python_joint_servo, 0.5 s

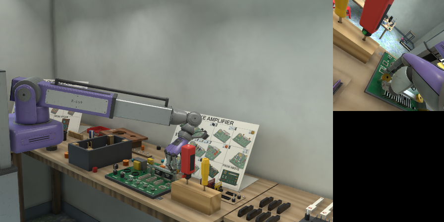R joints 44 81 225 -24 -109 139, 443 -488 74, 0 -1 -100, -100 7 0, 18, tips 14 30 122, 24 63 123, 6 63 122, -8 29 65, -17 31 56. Torso joints 690. Base. Camera -685 -1486 646, 71 67 -21, 69 -72 3
arm.servo_j([0.760, 1.408, 0.225, -0.419, -1.901, 2.418])
arm.gripper.move(0.018)
arm.move_thumb(0.014, 0.030, 0.122)
arm.move_index(0.024, 0.063, 0.123)
arm.move_middle(0.006, 0.063, 0.122)
arm.move_ring(-0.008, 0.029, 0.065)
arm.move_little(-0.017, 0.031, 0.056)
torso.move(0.690)
base.move(0.000, 0.000, 0.000)

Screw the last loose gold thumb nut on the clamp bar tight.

arm.servo_j([0.755, 1.407, 0.220, -0.440, -1.883, 2.368])
arm.gripper.move(0.020)
arm.move_thumb(0.015, 0.029, 0.122)
arm.move_index(0.024, 0.064, 0.123)
arm.move_middle(0.006, 0.064, 0.122)
arm.move_ring(-0.009, 0.029, 0.065)
arm.move_little(-0.016, 0.031, 0.057)
